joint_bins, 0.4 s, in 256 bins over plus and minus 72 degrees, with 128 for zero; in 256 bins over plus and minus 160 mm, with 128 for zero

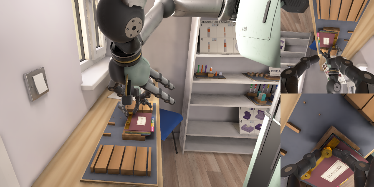R joints 95 7 -125 78 -57 12 -59, 567 -47 73, 0 1 -100, -75 -66 -1, 20, tips 0 -21 144, 23 98 134, 0 17 146, -23 101 130. L joints 99 62 -98 103 -64 30 -42, 522 214 272, -1 -57 -82, 100 -2 0, 30, tips 0 25 145, 23 -103 129, 0 -23 146, -23 -102 129. Torso joints 857. Base. Camera 473 642 455, 7 -92 -38, -100 -7 0

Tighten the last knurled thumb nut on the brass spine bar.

123 130 138 125 119 123 165 11 128 133 126 128 127 129 128 119 124 128 126 130 128 128 128 128 128 128 128 61 128 128 128 128 128 128 128 128 128 128 128 128 128 128 128 128
